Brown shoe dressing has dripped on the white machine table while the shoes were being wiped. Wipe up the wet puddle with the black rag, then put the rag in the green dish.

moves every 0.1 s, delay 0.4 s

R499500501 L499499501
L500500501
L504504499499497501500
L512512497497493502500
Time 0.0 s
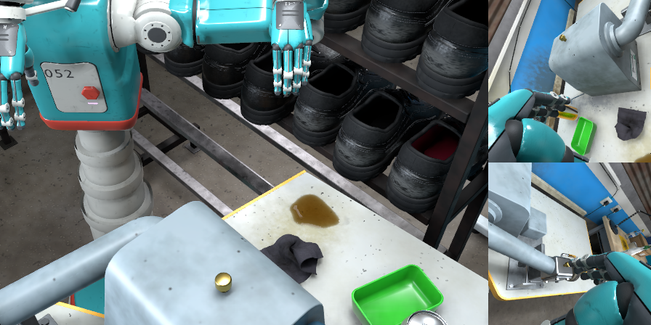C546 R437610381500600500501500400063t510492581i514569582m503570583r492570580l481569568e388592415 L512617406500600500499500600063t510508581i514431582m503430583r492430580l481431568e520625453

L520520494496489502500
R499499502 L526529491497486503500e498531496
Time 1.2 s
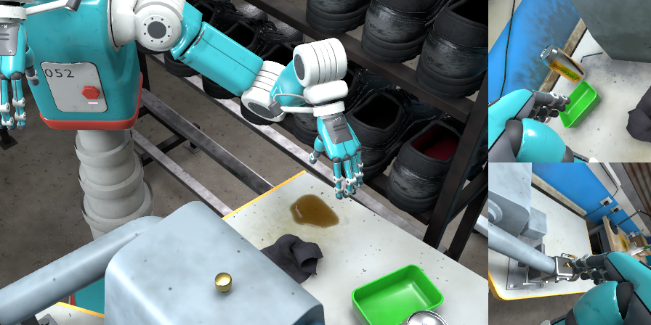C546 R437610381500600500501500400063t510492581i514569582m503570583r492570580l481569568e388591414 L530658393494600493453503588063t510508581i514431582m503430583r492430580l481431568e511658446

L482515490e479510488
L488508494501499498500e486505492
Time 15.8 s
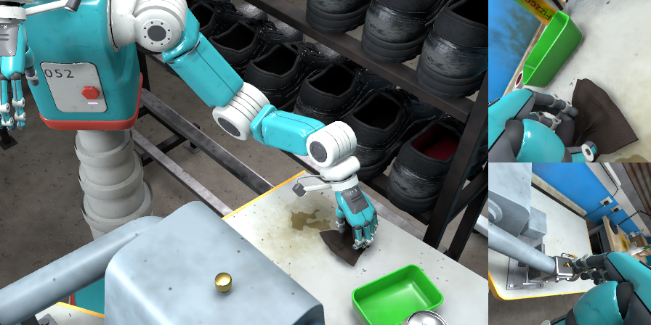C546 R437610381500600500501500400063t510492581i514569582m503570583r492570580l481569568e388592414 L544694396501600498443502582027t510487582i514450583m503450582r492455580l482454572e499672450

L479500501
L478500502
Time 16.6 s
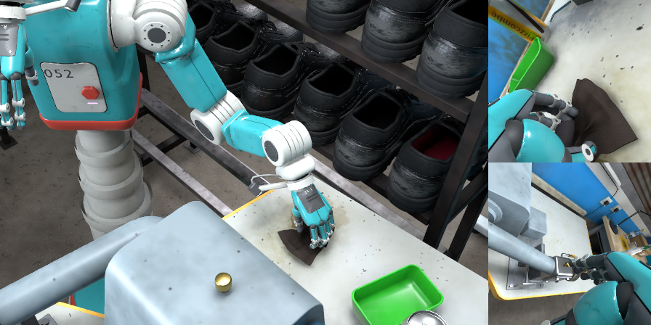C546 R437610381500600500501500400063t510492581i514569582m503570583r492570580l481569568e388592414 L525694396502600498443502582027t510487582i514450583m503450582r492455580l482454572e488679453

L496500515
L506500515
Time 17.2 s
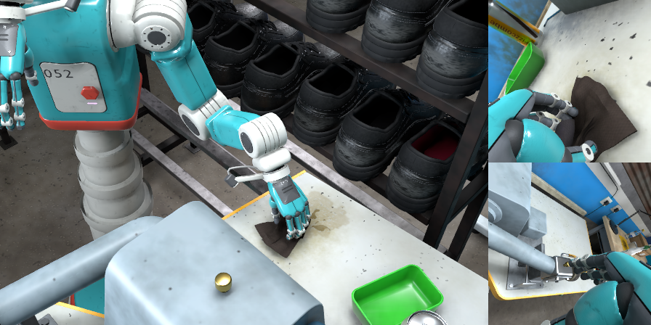C546 R437610381500600500501500400063t510492581i514569582m503570583r492570580l481569568e388592414 L518694401501600498443502582027t510487582i514450583m503450582r492455580l482454572e482681458

L519500495
L516500492
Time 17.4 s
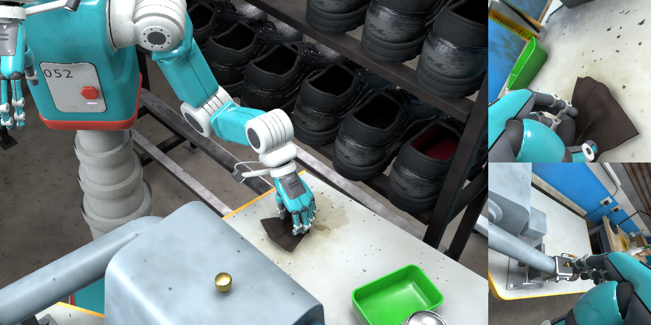C546 R437610381500600500501500400063t510492581i514569582m503570583r492570580l481569568e388592414 L521694404501600498443502582027t511487582i514450583m503450582r492455580l482454572e483680460

L507500488
L498500485
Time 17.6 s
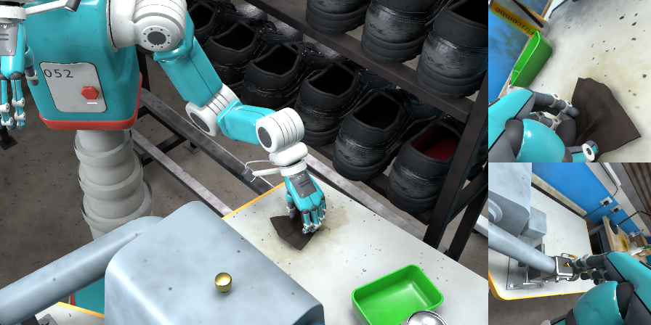C546 R437610381500600500501500400063t510492581i514569582m503570583r492570580l481569568e388592414 L525694404501600498443502582027t511487582i514450583m503451582r492455580l482454572e486680460

L489500487m500499501
L482500492
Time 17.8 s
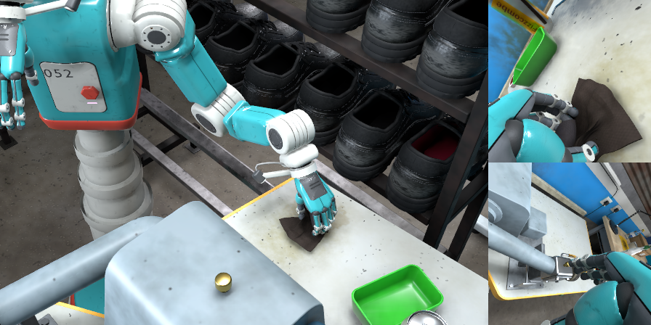C546 R437610381500600500501500400063t510492581i514569582m503570583r492570580l481569568e388592414 L528694403501600498444502582027t511488582i514450583m503451582r492455580l482454572e488679458

L479500497
L478500501
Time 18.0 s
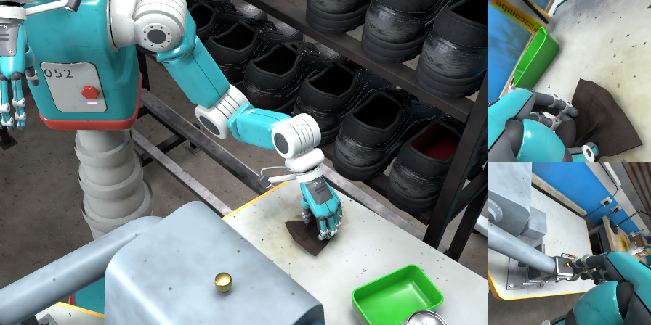C546 R437610381500600500501500400063t510492581i514569582m503570583r492570580l481569568e388592414 L530694400501600498444502582028t510488582i514450583m503451582r492455580l482454572e490678456

L479500505
L481500508
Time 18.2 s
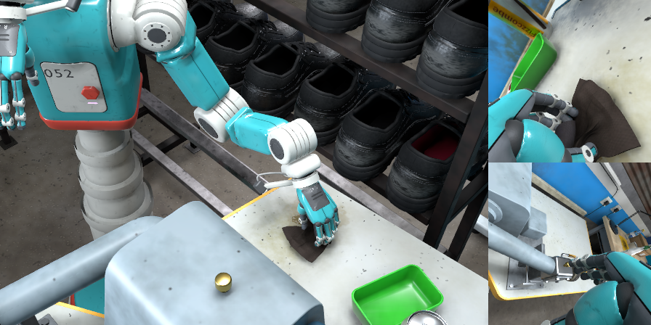C546 R437610381500600500501500400063t510492581i514569582m503570583r492570580l481569568e388592414 L528694397501600498443502582027t509488582i514450583m503451582r492455580l482454572e490678454

L487500512
L495500516
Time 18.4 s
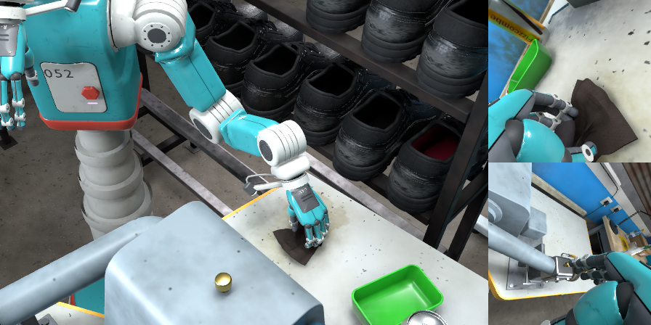C546 R437610381500600500501500400063t510492581i514569582m503570583r492570580l481569568e388592414 L523694396502600498443502582027t510487582i514450583m503451582r492455580l482454572e488679454

L505500515
L513500512
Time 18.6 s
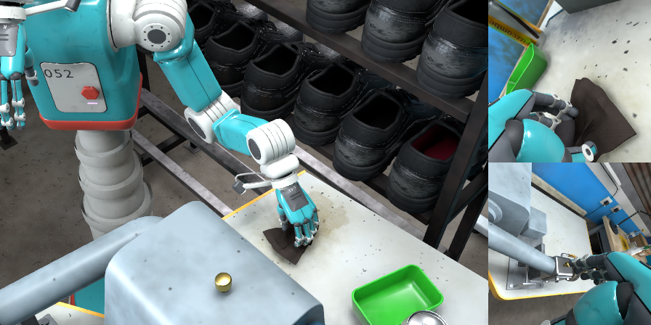C546 R437610381500600500501500400063t510492581i514569582m503570583r492570580l481569568e388592414 L519694398502600498443503582027t510487582i514450583m503450582r492455580l482454572e485680455

L518500507
L520500503
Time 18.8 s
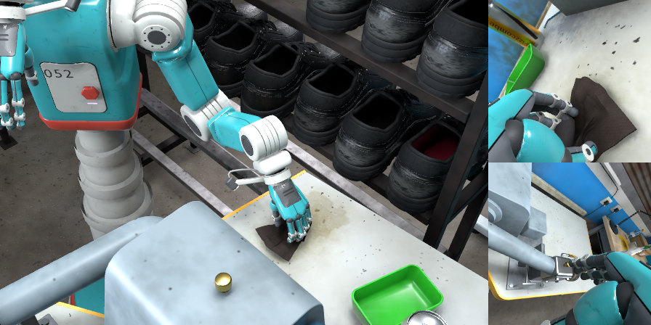C546 R437610381500600500501500400063t510492581i514569582m503570583r492570580l481569568e388592414 L518694399502600498443503582027t510487582i514450583m503450583r492455580l482454572e483681457

L520500499
L518500496
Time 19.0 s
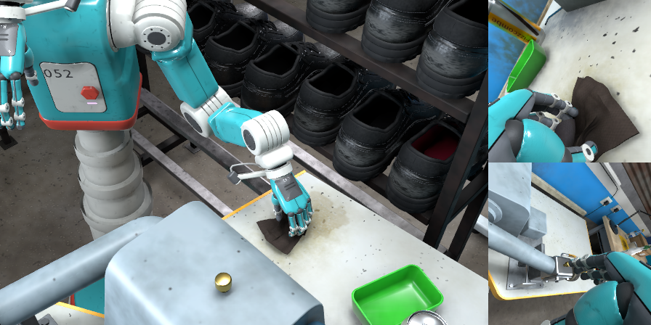C546 R437610381500600500501500400063t510492581i514569582m503570583r492570580l481569568e388592414 L519694403501600498444503582027t510487582i514450583m503450582r492455580l482454572e483681460

L514500491
L508500487
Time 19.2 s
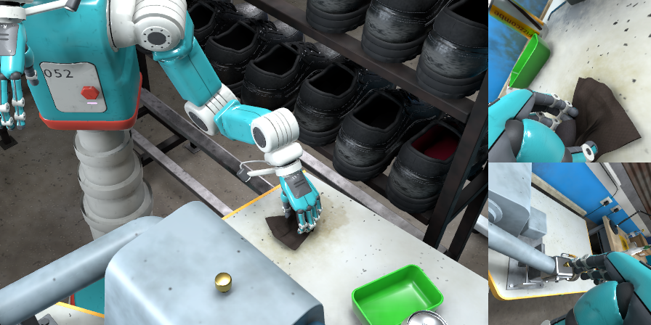C546 R437610381500600500501500400063t510492581i514569582m503570583r492570580l481569568e388592414 L523694404501600498444502582027t510487582i514450583m503451582r492455580l482454572e485680461

L497500487r500501500
L488500489
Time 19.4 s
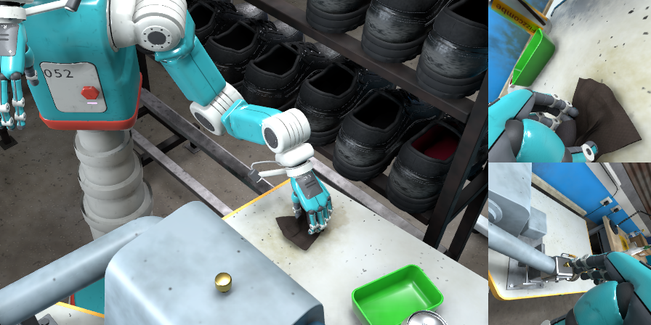C546 R437610381500600500501500400063t510492581i514569582m503570583r492570580l481569568e388592414 L527694403501600498443502582027t511487582i514450583m503452582r492455580l482454572e488679460

L481500492
L479500496
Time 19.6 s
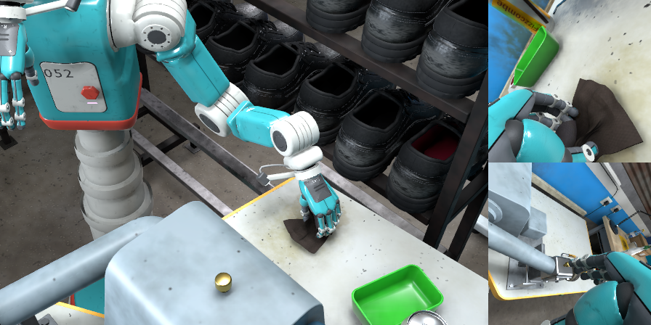C546 R437610381500600500501500400063t510492581i514569582m503570583r492570580l481569568e388592414 L530694401501600498443502582027t510488582i514450583m503452582r492455580l482454572e490678458

L478500501
L478500504
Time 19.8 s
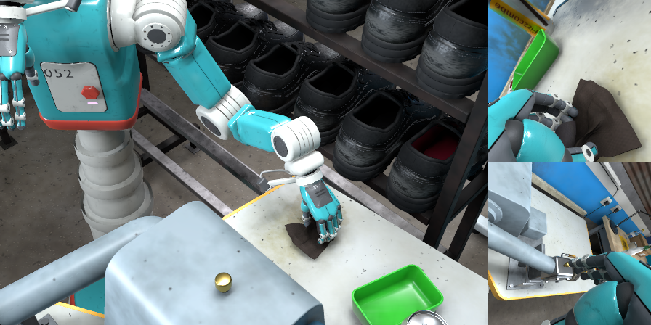C546 R437610381500600500501500400063t510492581i514569582m503570583r492570580l481569568e388592414 L529694398501600498443502582027t510488582i514450583m503452582r492456580l482454572e491677455

L481500509
L485500513m500501500
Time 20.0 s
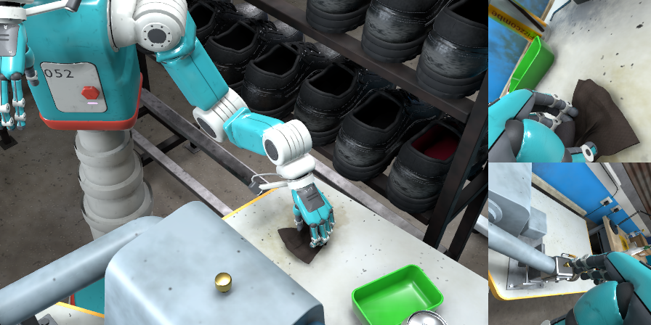C546 R437610381500600500501500400063t510492581i514569582m503570583r492570580l481569568e388592414 L527694397501600498443502582027t510487582i514450583m503451582r492456580l482454572e489678454

L495500515
L506500514
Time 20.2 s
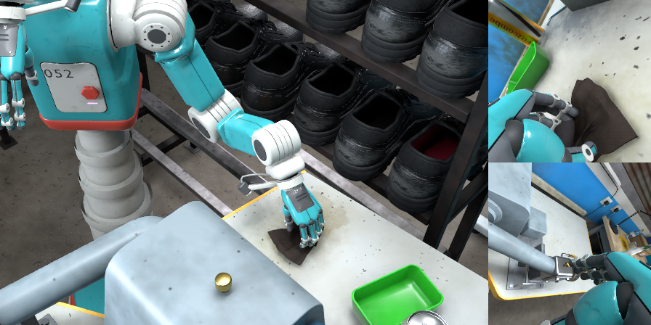C546 R437610381500600500501500400063t510492581i514569582m503570583r492570580l481569568e388592414 L521694397502600498443503582027t510487582i514450583m503450582r492456580l482454572e487679455

L514500508
L517500501
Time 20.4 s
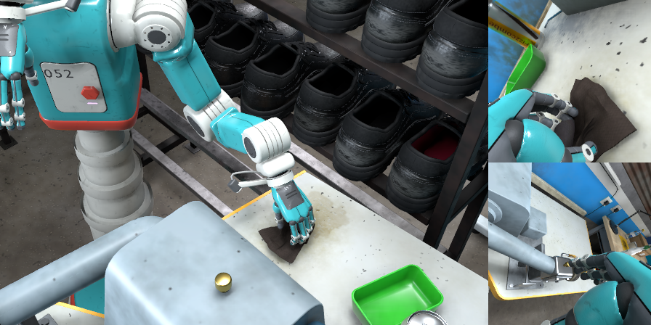C546 R437610381500600500501500400063t510492581i514569582m503570583r492570580l481569568e388592414 L518694399502600498444503582027t510487582i514450583m503450583r492456580l482454572e485680457

L518500496
L518500494
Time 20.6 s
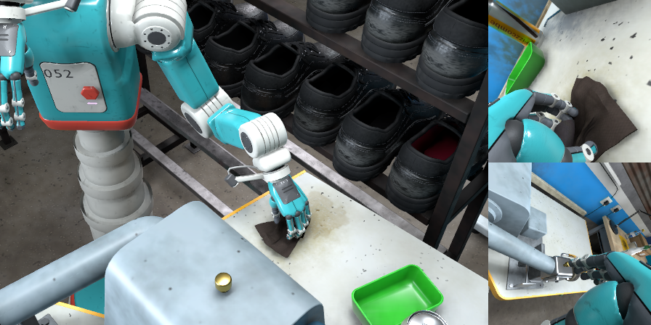C546 R437610381500600500501500400063t510492581i514569582m503570583r492570580l481569568e388592414 L518694402501600498444503582027t510487582i514450583m503451582r492456580l482454572e483681459

L518500493
L519500494
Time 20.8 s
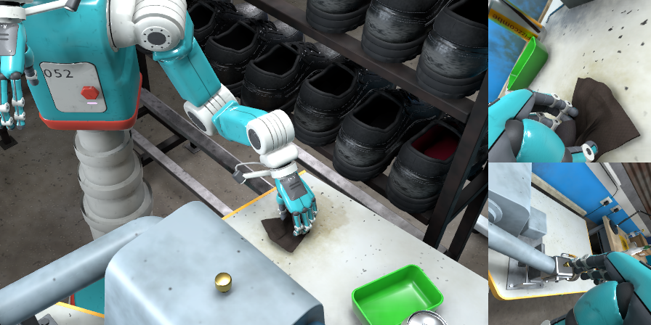C546 R437610381500600500501500400063t510492581i514569582m503570583r492570580l481569568e388592414 L521694403501600498444502582026t511487582i514450583m503452582r492456580l482454572e485680460

L519500495
L519500495
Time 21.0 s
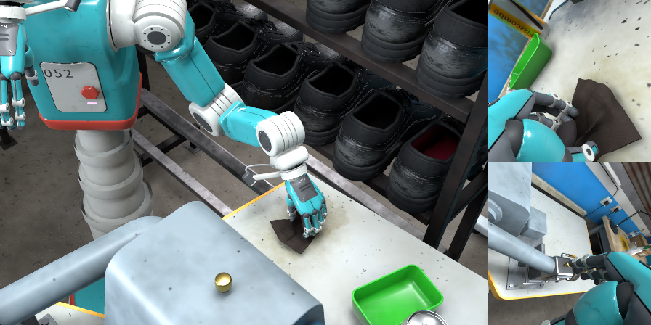C546 R437610381500600500501500400063t510492581i514569582m503570583r492570580l481569568e388592414 L525694401501600498444502582027t511488582i514450583m503452582r492456580l482454572e487679459

L519500496
L519500497
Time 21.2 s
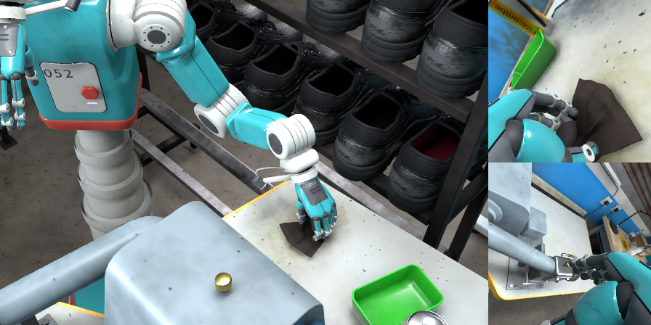C546 R437610381500600500501500400063t510492581i514569582m503570583r492570580l481569568e388592414 L529694400501600498443502582027t511488582i514450583m503452582r492456580l482454572e490678457

L519500498
L519500499
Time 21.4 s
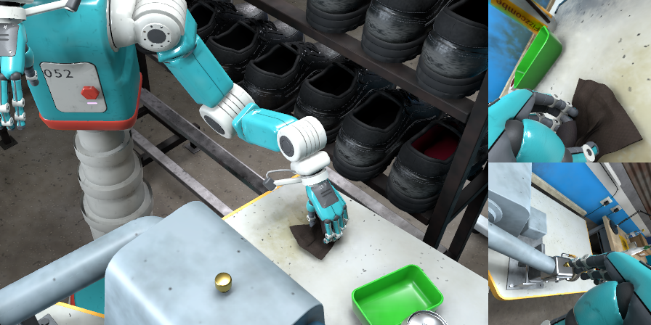C546 R437610381500600500501500400063t510492581i514569582m503570583r492570580l481569568e388592414 L533694399501600498444502582027t511488582i514450583m503453582r492456580l482454572e493677455

L518500500
L516500500
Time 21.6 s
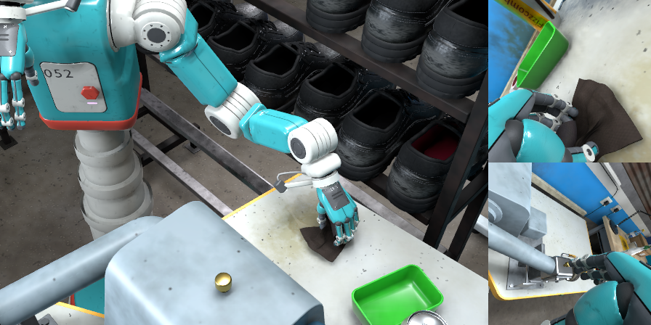C546 R437610381500600500501500400063t510492581i514569582m503570583r492570580l481569568e388592414 L538694398501600498444502583027t511488582i514450583m503453582r492456580l482454572e495675453

L509500500
hold
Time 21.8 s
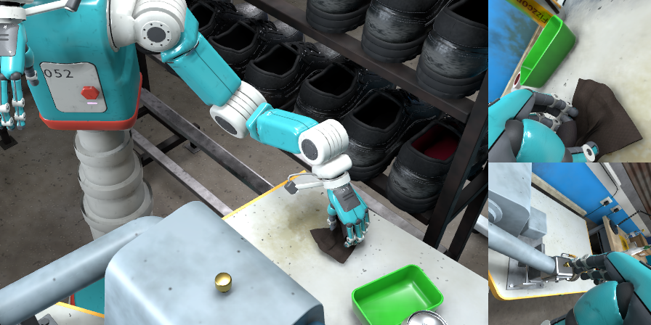C546 R437610381500600500501500400063t510492581i514569582m503570583r492570580l481569568e388592414 L542694397501600498444502582027t511488582i514450583m503453582r492456580l482454572e498673452

L500500501
hold
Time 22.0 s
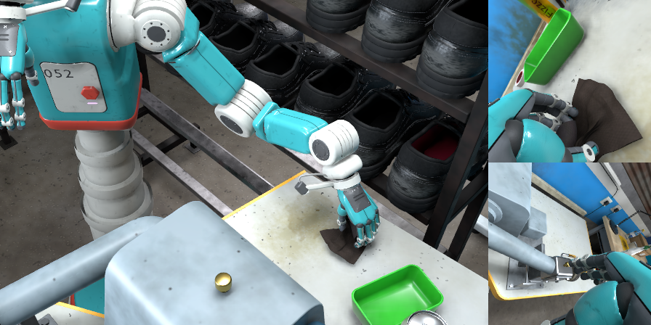C546 R437610381500600500501500400063t510492581i514569582m503570583r492570580l481569568e388592414 L545694397501600498443502582027t511488582i514450583m503453582r492456580l482454572e500671451

hold
L491500501
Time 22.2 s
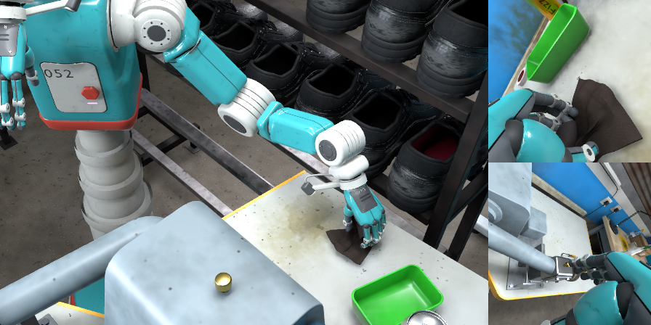C546 R437610381500600500501500400063t510492581i514569582m503570583r492570580l481569568e388592414 L548694397501600498443502582027t511488582i514450583m503453582r492456580l482454572e501670450

L484500501
L480500501
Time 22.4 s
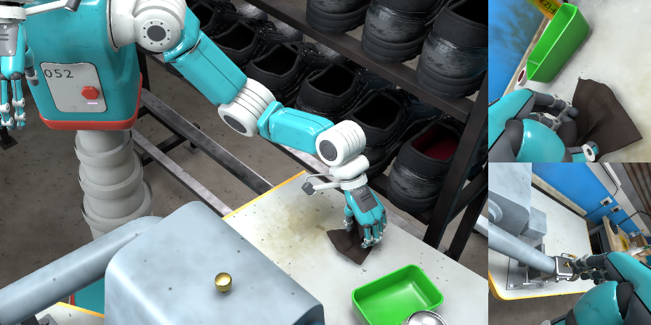C546 R437610381500600500501500400063t510492581i514569582m503570583r492570580l481569568e388592414 L548694397501600498443502582027t511488582i514450583m503452582r492456580l482454572e501670450

L479500501
L479500501
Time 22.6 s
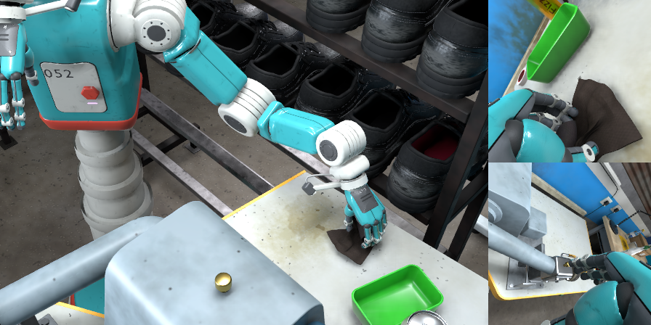C546 R437610381500600500501500400063t510492581i514569582m503570583r492570580l481569568e388592414 L548694397501600498443502582027t511488582i514450583m503452582r492456580l482454572e501670450

L480500501
L480500501e488508501
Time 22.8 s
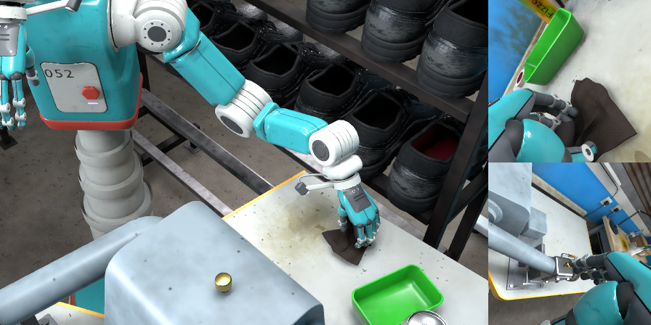C546 R437610381500600500501500400063t510492581i514569582m503570583r492570580l481569568e388592414 L545694397501600498443502582026t510487582i514450583m503452582r492456580l482454572e500671451

L480500501e487508501
L481500504
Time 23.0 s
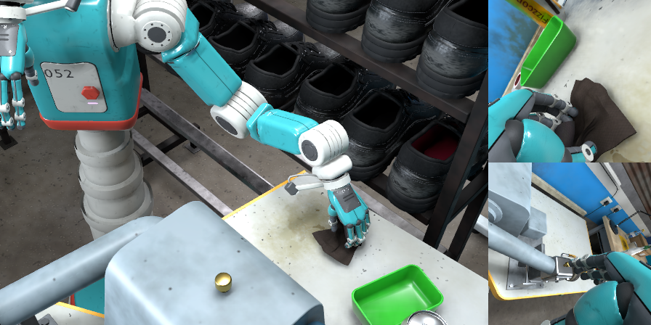C546 R437610381500600500501500400063t510492581i514569582m503570583r492570580l481569568e388592414 L540694397502600498443502582026t510487582i514450583m503451582r492456580l482454572e498673452

L483500507
L487500512
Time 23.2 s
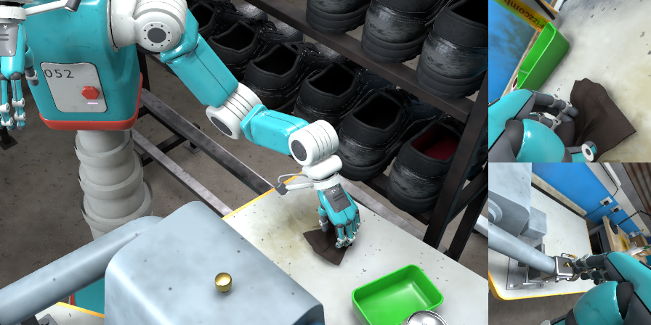C546 R437610381500600500501500400063t510492581i514569582m503570583r492570580l481569568e388592414 L536694397502600498443502582026t510487582i514450583m503451582r492456580l482454572e496675453

L492500516
L497500519
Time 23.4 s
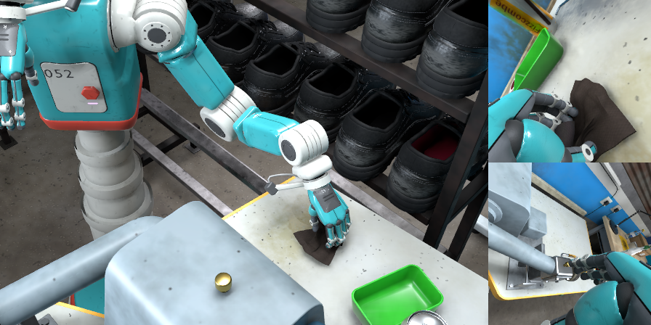C546 R437610381500600500501500400063t510492581i514569582m503570583r492570580l481569568e388592414 L532694397502600498443503582026t510487582i514450583m503451582r492456580l482454572e493676453

L502500519
L508500514
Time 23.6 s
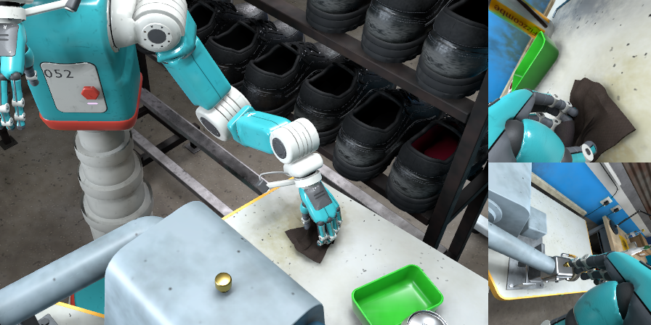C546 R437610381500600500501500400063t510492581i514569582m503570583r492570580l481569568e388592414 L529694398502600498444503582026t510487582i514450583m503451582r492456580l482454572e491678455

L512500507
L511500498
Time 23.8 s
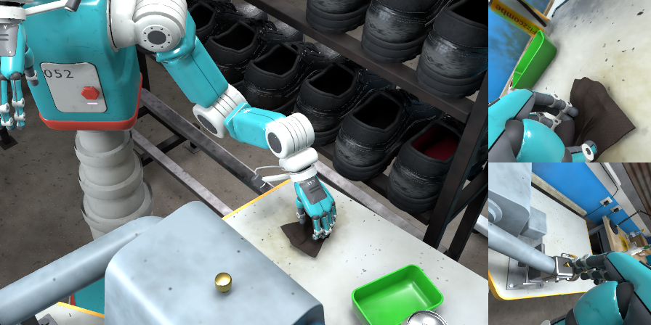C546 R437610381500600500501500400063t510492581i514569582m503570583r492570580l481569568e388592414 L528694402501600498444503583027t510487582i514450583m503451582r492456580l482454572e489678457

L508500489
L504500484
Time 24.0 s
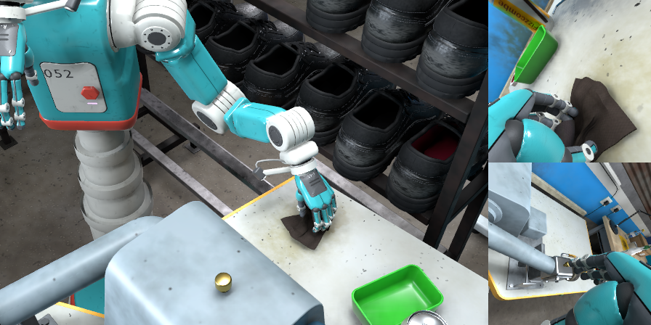C546 R437610381500600500501500400063t510492581i514569582m503570583r492570580l481569568e388592415 L529694405501600498444503582026t511487582i514450583m503451582r492456580l482454572e489678460

L499500483
L493500485
